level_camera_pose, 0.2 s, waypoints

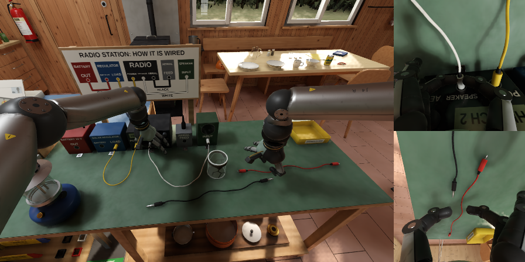R 272 515 410, 20 96 18, -44 -7 90, 24, tips 0 -22 129, 23 102 129, 0 20 131, -23 102 129. L -223 574 571, 2 99 16, -99 0 13, 7, tips 0 15 129, 23 -78 145, 0 -10 130, -23 -77 145. Base. Camera 614, 0 64 77, 100 0 0
R568629353520596518456493590024t500500500i500500500m500500500r500500500 L444643393502599516401500513007t500500500i500500500m500500500r500500500 B500500500

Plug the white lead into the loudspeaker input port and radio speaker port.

Rm500501499 L445643393502599516401500513000t500501500m500501500
